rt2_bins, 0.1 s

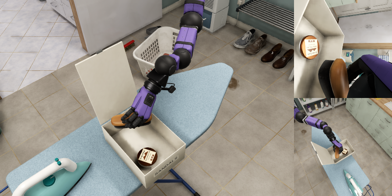R 679 284 1027, 51 -47 -72, 67 74 -1, 39, tips 15 18 121, 21 70 123, 4 73 123, -12 66 120, -27 68 108. Base. Camera 994 797 1805, -41 -53 -74, -75 66 -5

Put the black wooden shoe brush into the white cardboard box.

0 129 126 117 132 132 120 190 128 128 128 128 128 128 128 128 128 128 128 128 128 128 128 128 128 128
